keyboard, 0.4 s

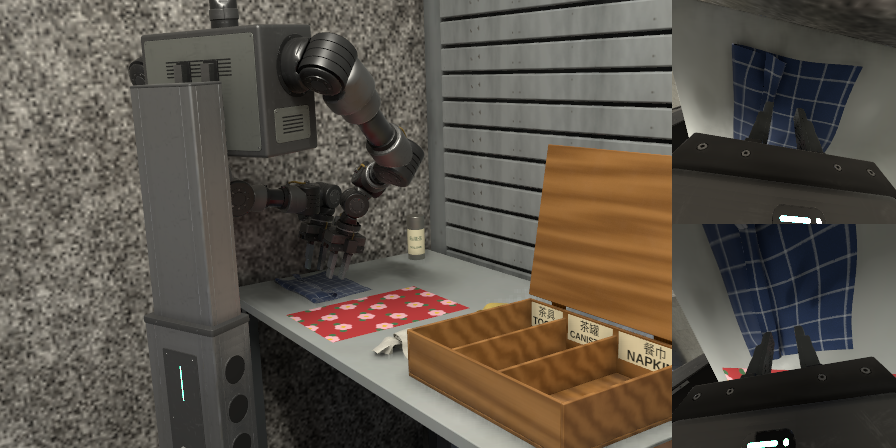R -33 586 2100, -30 96 1, 82 25 51, 30. L -97 588 2215, -22 97 -12, 85 25 47, 30. Base. Camera 639, -1 21 98, 100 6 0

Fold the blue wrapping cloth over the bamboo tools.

R> d10 r16 w4 i4 e1 l6 L> d10 r16 w3 i3 l6
